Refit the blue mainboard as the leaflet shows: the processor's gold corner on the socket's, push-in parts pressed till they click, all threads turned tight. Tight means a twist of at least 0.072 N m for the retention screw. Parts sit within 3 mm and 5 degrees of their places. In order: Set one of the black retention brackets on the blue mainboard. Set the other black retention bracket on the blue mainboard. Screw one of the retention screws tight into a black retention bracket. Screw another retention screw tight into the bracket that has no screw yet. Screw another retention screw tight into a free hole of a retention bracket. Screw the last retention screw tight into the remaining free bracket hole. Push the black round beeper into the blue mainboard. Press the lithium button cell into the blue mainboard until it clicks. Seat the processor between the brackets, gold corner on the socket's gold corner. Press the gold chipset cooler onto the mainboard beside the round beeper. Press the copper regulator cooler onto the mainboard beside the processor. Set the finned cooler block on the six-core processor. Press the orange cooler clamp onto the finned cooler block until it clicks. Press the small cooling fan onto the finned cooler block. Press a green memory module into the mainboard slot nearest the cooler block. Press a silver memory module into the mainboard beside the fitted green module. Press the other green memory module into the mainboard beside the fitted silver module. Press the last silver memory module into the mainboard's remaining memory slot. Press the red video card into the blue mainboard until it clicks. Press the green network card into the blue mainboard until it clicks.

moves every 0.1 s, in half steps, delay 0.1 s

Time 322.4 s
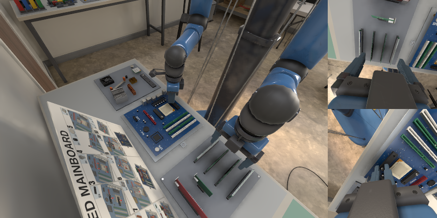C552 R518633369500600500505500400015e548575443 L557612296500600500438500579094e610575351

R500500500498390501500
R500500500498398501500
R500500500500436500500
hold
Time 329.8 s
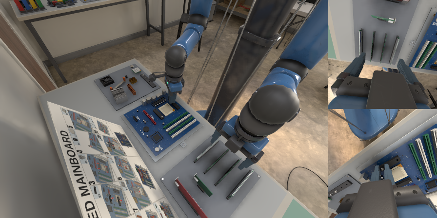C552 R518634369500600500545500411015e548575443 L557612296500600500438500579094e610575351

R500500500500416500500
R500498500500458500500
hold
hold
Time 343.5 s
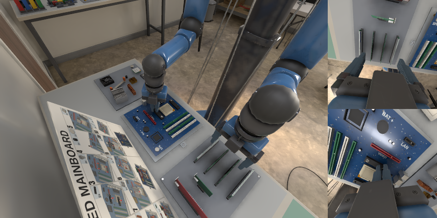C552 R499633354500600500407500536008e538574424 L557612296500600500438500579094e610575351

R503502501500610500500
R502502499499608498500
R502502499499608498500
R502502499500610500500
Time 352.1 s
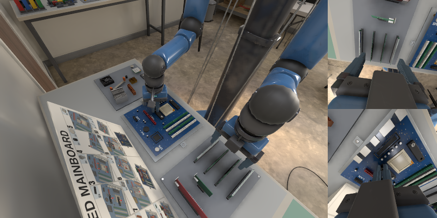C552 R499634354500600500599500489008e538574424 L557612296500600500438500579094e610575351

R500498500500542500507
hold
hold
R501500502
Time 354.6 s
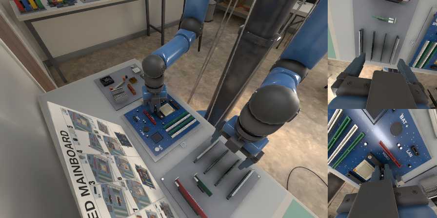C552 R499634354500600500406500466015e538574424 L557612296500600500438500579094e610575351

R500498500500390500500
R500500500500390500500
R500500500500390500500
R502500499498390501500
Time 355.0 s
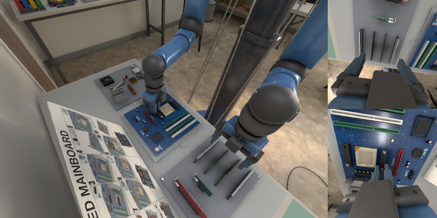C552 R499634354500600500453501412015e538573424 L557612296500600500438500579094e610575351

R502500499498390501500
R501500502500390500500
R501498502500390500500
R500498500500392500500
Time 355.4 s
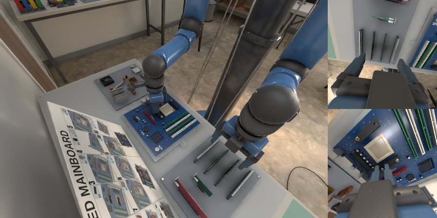C552 R499634354500600500544500410015e538574424 L557612296500600500438500579094e610575351

R500500500500416500500
R500500500500460500500
R500500500500490500500
hold
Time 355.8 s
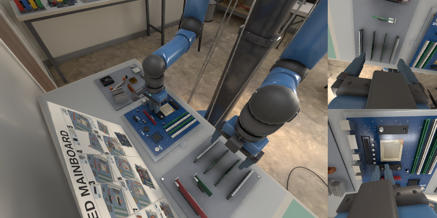C552 R499634354500600500574500433015e538574424 L557612296500600500438500579094e610575351

hold
R500498500500500500485
hold
R500500500
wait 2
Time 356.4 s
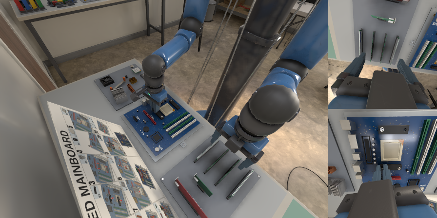C552 R499633354500600500574500433008e538574424 L557611296500600500438500579094e610575351

hold
R500500500500526500500
R500500500500570500500
R500500500500598500500
R500500500500608500500
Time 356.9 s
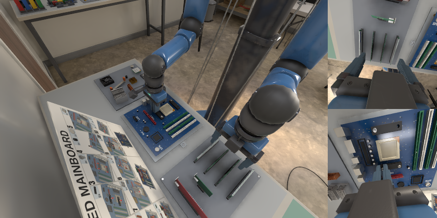C552 R499633354500600500547500412008e538574424 L557612296500600500438500579094e610575351

R500500500500610500500
R500500500500610500500
R500500500500610500500
R500500500500610500500
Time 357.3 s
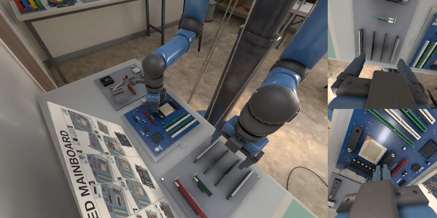C552 R499633354500600500467500406008e538574424 L557611296500600500438500579094e610575351

R500500500500610500500
R500500500500610500500
R500500500500610500500
R500500500500608500500
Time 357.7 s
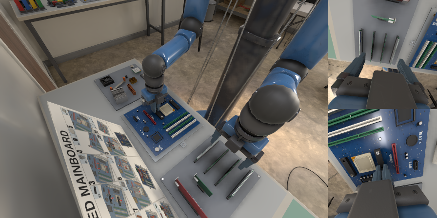C552 R499633354500600500408500461008e538574424 L557611296500600500438500579094e610575351

R500500500500610500500
R500500500500610500500
R500500500500610500500
R500500500500610500500
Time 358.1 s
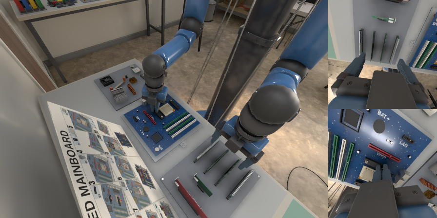C552 R499634354500600500409500542008e538574424 L557612296500600500438500579094e610575351

R500500500500610500500
R500500500500610500500
R500500500500608500500
R500500500499610498500
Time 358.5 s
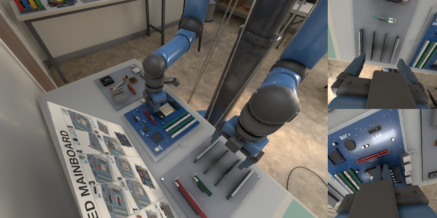C552 R499634354500600500471500596008e538574424 L557612296500600500438500579094e610575351

R500500500499610498500
R500500500500610500500
R500500500500610500500
R500500500500608500500
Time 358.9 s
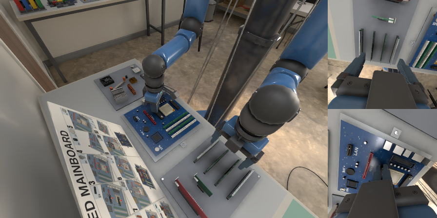C552 R499634354500600500551500586008e538574424 L557612296500600500438500579094e610575351

R500500500500610500500
R500500500500610500500
R500500500500610500500
R500500500500610500500
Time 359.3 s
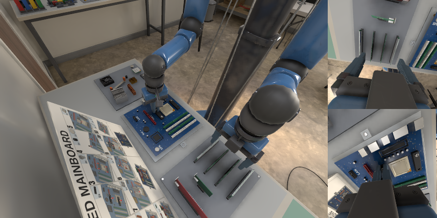C552 R499634354500600500598500520008e538574424 L557612296500600500438500579094e610575351

R500500500500584500510
R500498500500540500507
hold
hold
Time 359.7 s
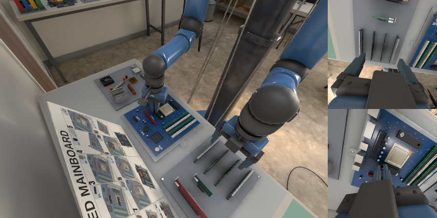C552 R499634354500600500596500471008e538574424 L557612296500600500438500579094e610575351

R500500500500500500500
hold
R501500502500476500500
R500498500500430500500
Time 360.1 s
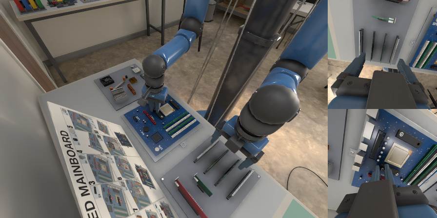C552 R499634354500600500596500471015e538574424 L557611296500600500438500579094e610575351

R500498500500400500500
R500500500500392500500
R501500502500390500500
R500500500500390500500
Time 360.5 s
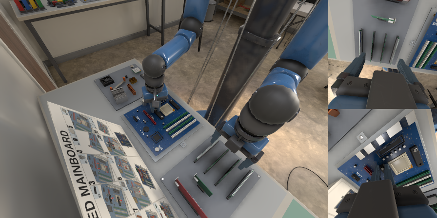C552 R499634354500600500589500545015e538574424 L557612296500600500438500579094e610575351

R500500500500390500500
R500500500500390500500
R500500500500390500500
R500498500500390500500
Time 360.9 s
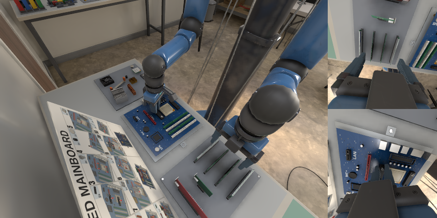C552 R499634354500600500526500596015e538574424 L557612296500600500438500579094e610575351

R500498500500390500500
R500500500500390500500
R500500500500392500500
R500500500500392500500
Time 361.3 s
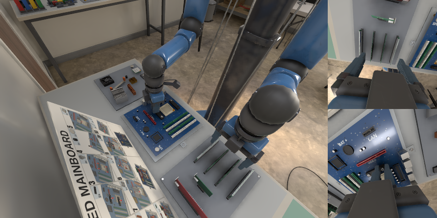C552 R499634354500600500446500584015e538574424 L557612296500600500438500579094e610575351

R500500500500390500500
R501500502500390500500
R501498502500390500500
R500498500500390500500
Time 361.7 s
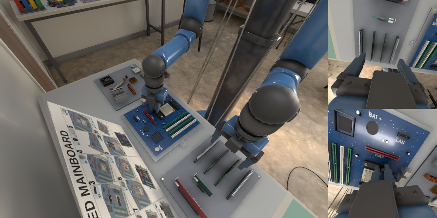C552 R499634355500600500401500517015e538574424 L557612296500600500438500579094e610575351

R500500500500390500500
R500500500500392500500
R500500500498392501500
R500500500498390501500
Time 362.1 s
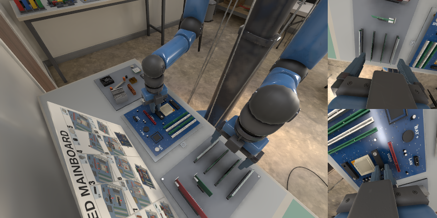C552 R499634354500600500421500439015e538574424 L557612296500600500438500579094e610575351

R501500502500390500500
R500498500500390500500
R500498500500390500500
R500500500500390500500
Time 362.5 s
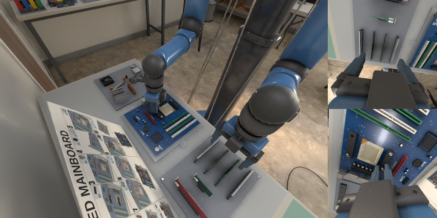C552 R499634354501600500482500402015e538574424 L557611296500600500438500579094e610575351

R500500500500390500500
R500500500498390501500
R500500500498414501500
R500500500500460500500
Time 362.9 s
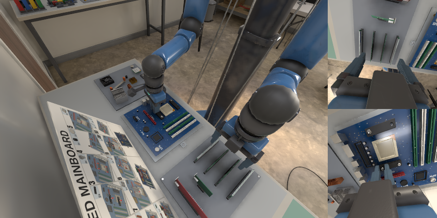C552 R499634354500600500567500426015e538574424 L557612296500600500438500579094e610575351

hold
hold
hold
R501498502500500500485
hold
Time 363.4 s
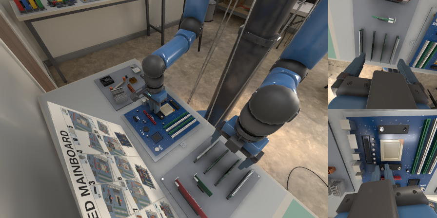C552 R499634354500600500574500433015e538574424 L557612296500600500438500579094e610575351

hold
hold
hold
R500500500
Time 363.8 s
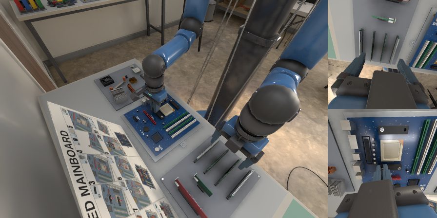C552 R499633354500600500574500433007e538574424 L557612296500600500438500579094e610575351

R500500500500526500500
R500500500500570500500
R500500500500598500500
R500500500500608500500
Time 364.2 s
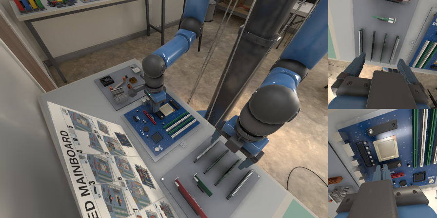C552 R499633354500600500547500412007e538574424 L557612296500600500438500579094e610575351

R500500500500610500500
R500500500500610500500
R500500500500610500500
R500500500500610500500
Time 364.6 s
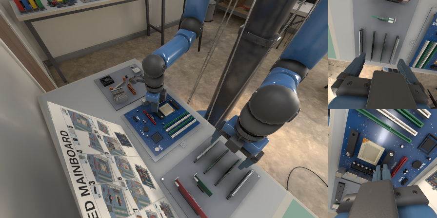C552 R499633354500600500457500410007e538574424 L557612296500600500438500579094e610575351

R500500500502610499500
R500500500502608499500
R500500500500608500500
R500500500500610500500
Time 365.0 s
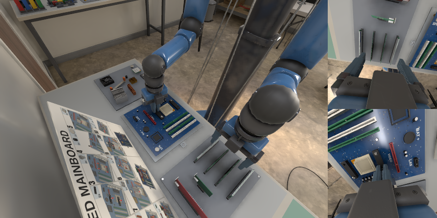C552 R499633354500600500404500471007e538574424 L557612296500600500438500579094e610575351

R500500500500610500500
R500500500500610500500
R500500500500610500500
R500500500500610500500
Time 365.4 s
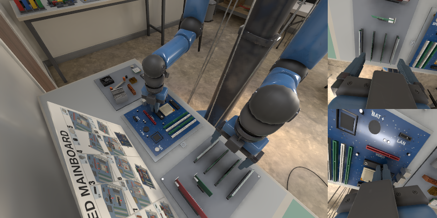C552 R499633354500600500409500542007e538574424 L557612296500600500438500579094e610575351

R500500500500610500500
R500500500500610500500
R500500500500610500500
R500500500500610500500
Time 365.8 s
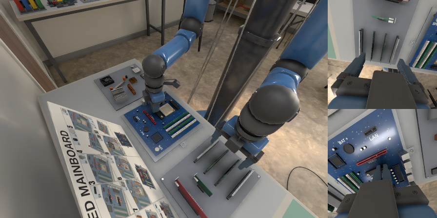C552 R499633354500600500470500596007e538574424 L557611296500600500438500579094e610575351

R500500500500610500500
R500500500500610500500
R500500500500610500500
R500500500500610500500
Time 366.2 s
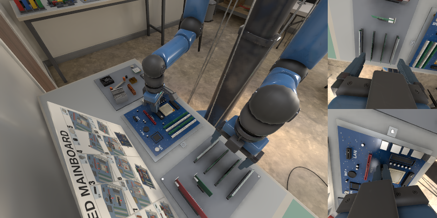C552 R499634354500600500551500586007e538574424 L557611296500600500438500579094e610575351

R500500500500610500500
R500500500500610500500
R500500500500610500500
R500500500500608500500
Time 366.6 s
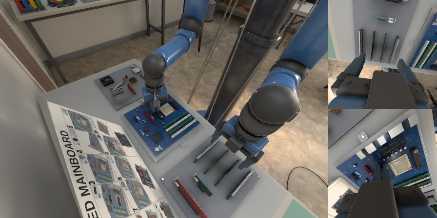C552 R499634355500600500600500510007e538574424 L557611296500600500438500579094e610575351

R500500500500584500510
R500500500500540500508
R500500500502510499500
hold
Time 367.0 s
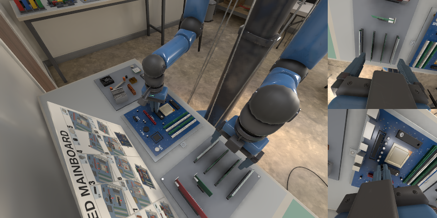C552 R499634355500600500596500472007e538574424 L557611296500600500438500579094e610575351

R500500500500500500500
hold
R500498500500474500500
R500498500500430500500
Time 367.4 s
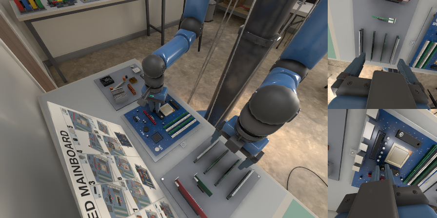C552 R499634354500600500596500474015e538574424 L557612296500600500438500579094e610575351

R500500500500402500500
R500500500500392500500
R500500500498390501500
R500500500498390501500
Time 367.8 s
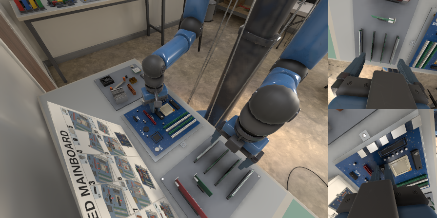C552 R499634354500600500589500545015e538574424 L557612296500600500438500579094e610575351

R500500500500390500500
R500498500500390500500
R500498500500390500500
R501500502500392500500
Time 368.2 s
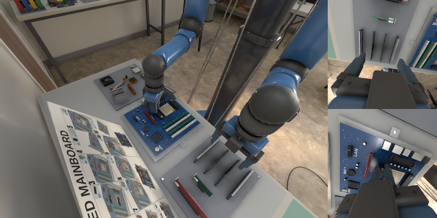C552 R499633354500600500516500599015e538574424 L557612296500600500438500579094e610575351

R500500500500390500500
R500500500500390500500
R500500500500390500500
R500500500500390500500
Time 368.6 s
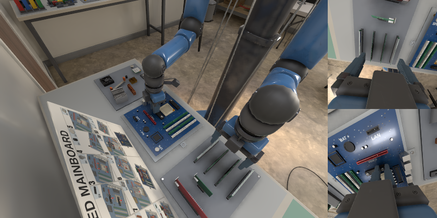C552 R499634354500600500438500578015e538574424 L557612296500600500438500579094e610575351

R500498500500390500500
R500498500500392500500
R500500500500392500500
R500500500500390500500
